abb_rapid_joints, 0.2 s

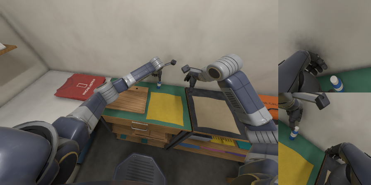R joints 43 70 -59 105 47 -97 41, 527 -195 220, 0 0 -100, 100 0 0, 96, tips 15 -12 123, 21 106 124, 4 106 125, -13 107 122, -28 104 102. L joints -1 71 -61 51 30 -68 68, 692 -37 123, 7 -26 -96, -96 -26 0, 50, tips 15 -15 124, 21 -79 125, 4 -80 125, -12 -80 122, -27 -82 109. Torso joints 551. Base. Camera 110 13 608, 63 12 -77, 18 -98 0
T_ROB_R: MoveAbsJ [43.3,69.6,-58.8,104.6,46.8,-97.4,40.6], vmax, fine, tool0;
T_ROB_R: g_MoveTo 96.0;
T_ROB_R: Set_thumb [14.9,-12.0,123.1];
T_ROB_R: Set_index [21.1,105.6,124.2];
T_ROB_R: Set_middle [3.9,106.3,125.3];
T_ROB_R: Set_ring [-12.6,106.7,121.6];
T_ROB_R: Set_little [-28.2,104.4,102.2];
T_ROB_L: MoveAbsJ [-1.4,70.8,-60.6,50.6,29.9,-68.0,68.2], vmax, fine, tool0;
T_ROB_L: g_MoveTo 49.6;
T_ROB_L: Set_thumb [15.1,-14.8,123.9];
T_ROB_L: Set_index [21.0,-79.1,125.2];
T_ROB_L: Set_middle [4.1,-79.7,125.4];
T_ROB_L: Set_ring [-12.4,-79.7,121.6];
T_ROB_L: Set_little [-27.4,-81.7,109.4];
Set_torso [551.1];
Set_base [0.0,0.0,0.0];

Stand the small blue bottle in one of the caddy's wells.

T_ROB_L: MoveAbsJ [-3.1,68.9,-60.9,47.7,28.4,-64.7,68.9], vmax, fine, tool0;
T_ROB_L: g_MoveTo 49.7;
T_ROB_L: Set_thumb [15.2,-14.4,123.9];
T_ROB_L: Set_index [20.9,-78.9,124.9];
T_ROB_L: Set_ring [-12.4,-79.6,121.6];
Set_base [0.1,0.0,0.0];
